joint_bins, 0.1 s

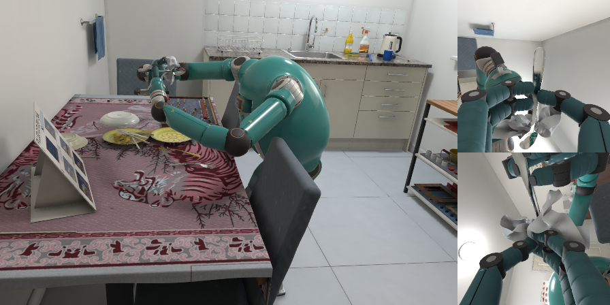R joints 86 61 -50 94 5 63 -83, 460 -25 392, -38 88 28, -22 20 -95, 0, tips 0 -4 145, 12 6 148, -12 3 148. L joints 76 53 -41 94 5 41 -101, 541 2 384, -1 -90 43, 0 43 90, 2, tips 0 13 130, 12 -8 130, -12 -7 130. Torso joints 397. Base. Camera 744 1533 690, -30 -87 -38, -95 31 6

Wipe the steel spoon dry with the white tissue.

117 137 136 147 131 107 114 0 128 128 128 128 128 128 128 128 128 128 128 128 127 128 129 128 0 128 128 128 128 128 128 128 128 128 128 128 128 128
